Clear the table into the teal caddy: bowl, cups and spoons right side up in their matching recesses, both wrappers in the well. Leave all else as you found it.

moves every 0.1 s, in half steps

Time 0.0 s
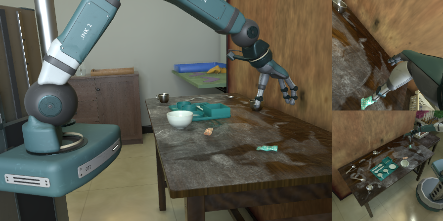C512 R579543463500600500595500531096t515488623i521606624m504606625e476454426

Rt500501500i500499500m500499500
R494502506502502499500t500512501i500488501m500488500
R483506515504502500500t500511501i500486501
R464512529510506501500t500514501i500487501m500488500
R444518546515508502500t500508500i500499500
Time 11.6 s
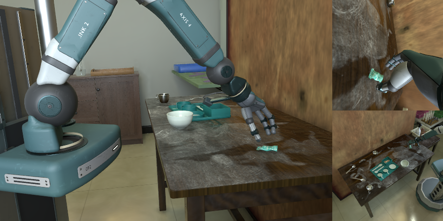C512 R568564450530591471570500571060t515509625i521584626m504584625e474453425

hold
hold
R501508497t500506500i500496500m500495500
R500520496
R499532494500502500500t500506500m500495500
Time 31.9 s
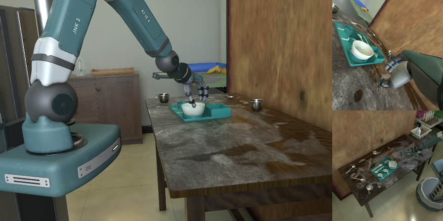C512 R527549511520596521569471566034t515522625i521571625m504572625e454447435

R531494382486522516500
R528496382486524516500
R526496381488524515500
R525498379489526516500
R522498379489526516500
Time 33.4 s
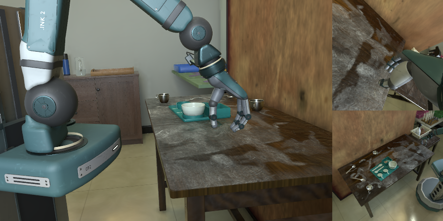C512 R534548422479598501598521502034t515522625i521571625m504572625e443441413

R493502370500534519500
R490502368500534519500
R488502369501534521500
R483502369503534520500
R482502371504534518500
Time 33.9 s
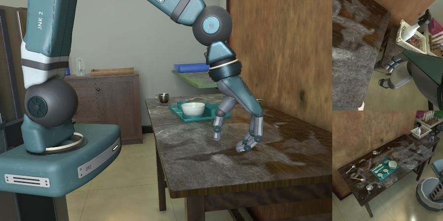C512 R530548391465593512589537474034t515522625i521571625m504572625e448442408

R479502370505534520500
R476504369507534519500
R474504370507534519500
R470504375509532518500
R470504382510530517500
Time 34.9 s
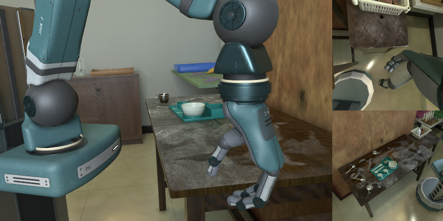C512 R519549349454580539561560448034t515522625i521571625m504572625e461449389

hold
Rt508508500i500492500m500493500
Rt513518498i501491500m500488497
Rt512518498i501491500m500485494
Rt510518496i500489498m501486493
Rt508513496i499489497m501487492
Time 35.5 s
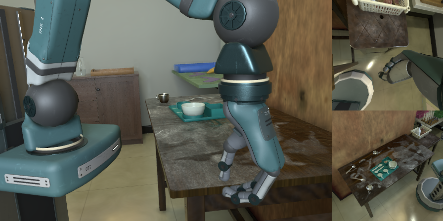C512 R519549349454580539561560448002t528541623i522560625m504556620e461449389

Rt507508497i499488497m501487492
Rt506504498i499492497m500488491
Rt505502499m500489490
Rt504501499i500498499m499490490
Rt504500499m501491489
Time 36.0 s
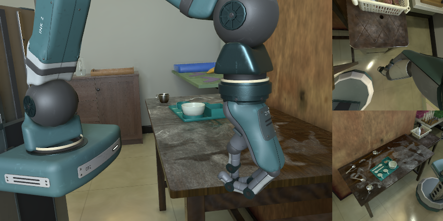C512 R519549349454580539561560448000t538549619i520548621m505537606e461449389

Rt503500499m500491489
Rt503500499m501492488
R500498500t503500499m500495489
R500488500t503500499e500490500
R500472500t503500499m500500494e500474500
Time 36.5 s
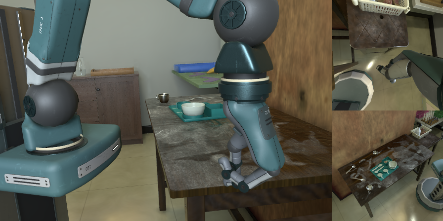C512 R519548349454580539561560448000t543549618i521548621m505527589e461449389

R500460500t503500500m500501495e500460500
R500456500t503500500m500501495e502456499
R500464500t503500499m500501495e502460499
R500478500t503500499m500501495e502476499
R500494500t503500499m500502495
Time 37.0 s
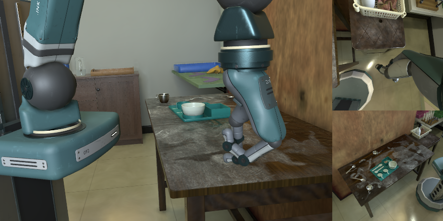C512 R519539349454580539561560448000t547549617i521547621m505528580e461439389

Rm500502495
Rt502500500m500502496
Rm500502496
Rm500502496
Rm500503496 B500500502
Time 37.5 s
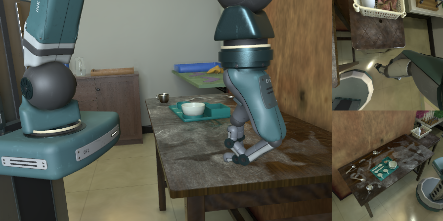C512 R519539349454580539561560448000t550549617i521547621m505532572e461439389

Rm500503496 B500500505
Rm500503496 B500500511
Rm500503497 B500500517
Rm500503497 B500500522
R501500502m500503497 B500500527
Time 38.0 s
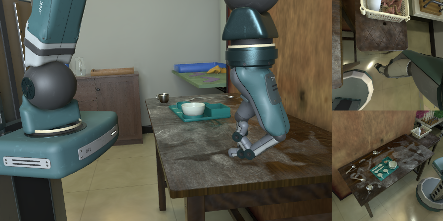C512 R523539354452580536564560452000t550549617i521547621m505537567e462439391

Rm500503497 B500500532
Rm500503498 B500500538
B500500542
B500500547
B500500551
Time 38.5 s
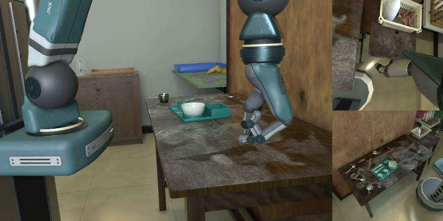C512 R530539368448580530569560460000t550549617i521547621m505540564e465439397

B500500556
B500500560
B500500564
R501500502 B500500567
B500500571
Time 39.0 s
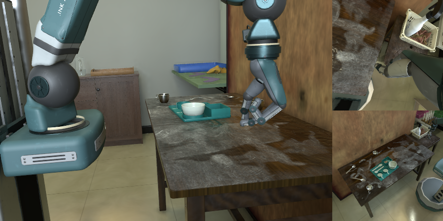C512 R538539397442580517577560478000t550549617i521547621m505541564e468439408

B500500574
B500500578
B500500580
B500500583
B500500585
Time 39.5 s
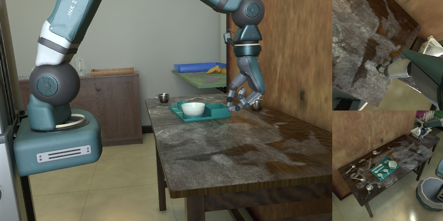C512 R539539432440580500580560501000t550549617i521547621m505541564e468439423

R498498501 B500500587
B500500588
B500500590
B500500591
B500500591
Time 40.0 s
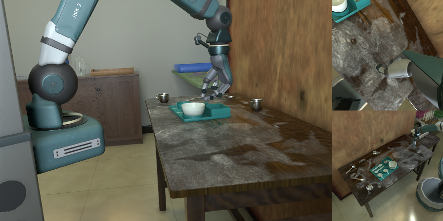C512 R527538470443580481576560526000t550549617i521547621m505541564e463439438

B500500591
B500500592
B500500592
B500500592
B500500590
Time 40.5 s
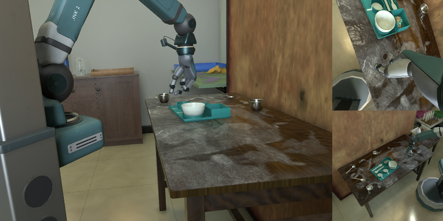C512 R504538502452580463563560549000t550549617i521547621m505541564e454439452

B500500589
B500500587
B500500586
B500500583
B500500580
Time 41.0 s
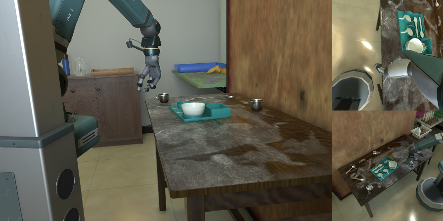C512 R474538525466580451546560566000t550549617i521547621m505541564e441439462

B500500578
B500500575
B500500571
B500500568
B500500564
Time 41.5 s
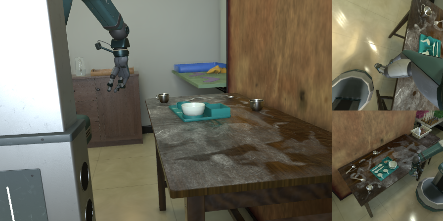C512 R444538536480580443527560575000t550549617i521547621m505541564e428439466

R502500499 B500500560
B500500556
B500500552
B500500548
R501500502 B500500542
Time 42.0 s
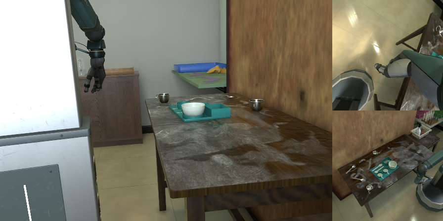C512 R421538539491580441512560579000t550549617i521547621m505541564e418439467

B500500537
B500500532
B500500528
B500500523
R502500499 B500500517
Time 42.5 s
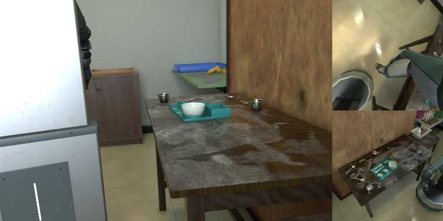C512 R409539539497580440504560580000t550549617i521547621m505541564e412439467

B500500512
hold
B501500501
B506500495
B512500490
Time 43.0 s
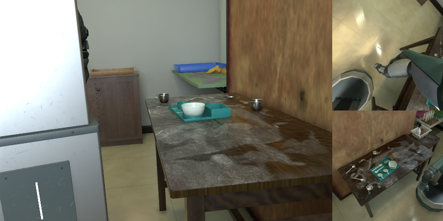C512 R407538539497580440504560580000t550549617i521547621m505541564e411439468

B519500483
B525500478
R501500502 B532499473
B538499468
B543499463
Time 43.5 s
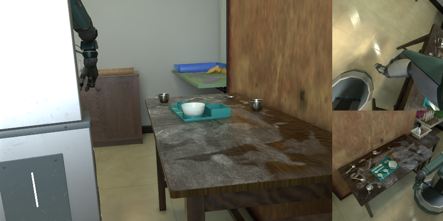C512 R413538555492580441511560579000t550549617i521547621m505541564e411439481

B548498459
R502500499 B553498454
B559497451
B563497448
R501500502 B566497445
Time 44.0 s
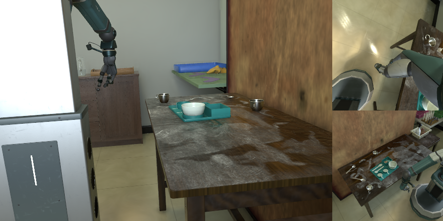C512 R429539581482580443524560576000t550549617i521547621m505541564e413439508

B569496443
B572496439
B575496438
B576496438
B577495435
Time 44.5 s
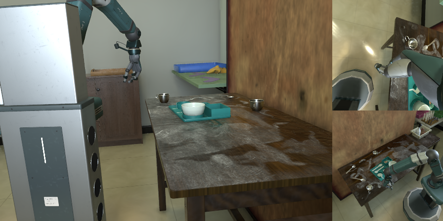C512 R455539611470580448540560569000t550549617i521547621m505541564e423439543

R502500499 B577495434
B578495436
B577495438
B576495438
B573495440
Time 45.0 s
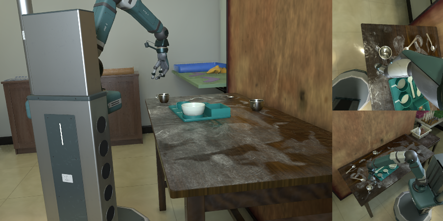C512 R489539635458580457555560558000t550549617i521547621m505541564e442439576

B571496442
B569496444
B565496446
B561496449
B557497454
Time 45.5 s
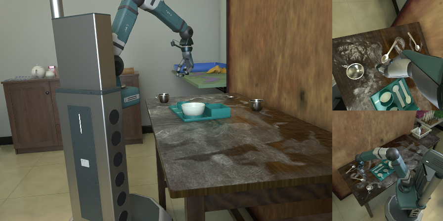C512 R521539649450580466566560545000t550549617i521547621m505541564e465439601

B552497459
R498500501 B547498462
B541498467
B536498472
B530499476
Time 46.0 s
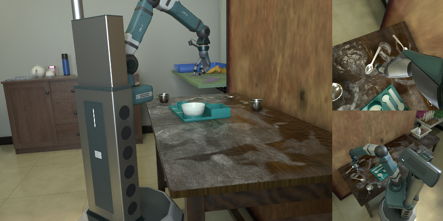C512 R544539654446580473571560536000t550549617i521547621m505541564e482439615

B523499483
R498498501 B516499489
B510499492
hold
hold
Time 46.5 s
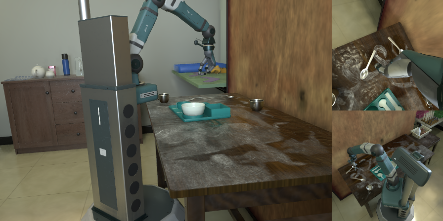C512 R549539657446580474572560534000t550549617i521547621m505541564e488439620

R499500498
hold
hold
hold
hold
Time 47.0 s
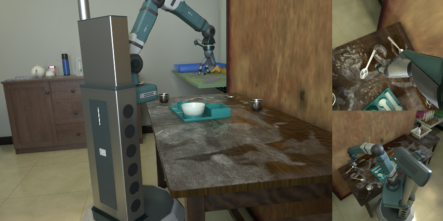C512 R549539656446580474572560534000t550549617i521547621m505541564e488439619

hold
R500502500
R494512501
R486528504
R476556507500498500500
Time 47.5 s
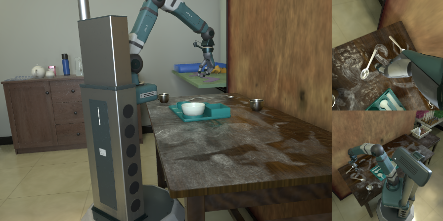C512 R548542657446580474572560534000t550549617i521547621m505541564e489440620

R469578510500496500500
R463590513500496500500
R465586512500496500500
R474568507
R484546505500498500500
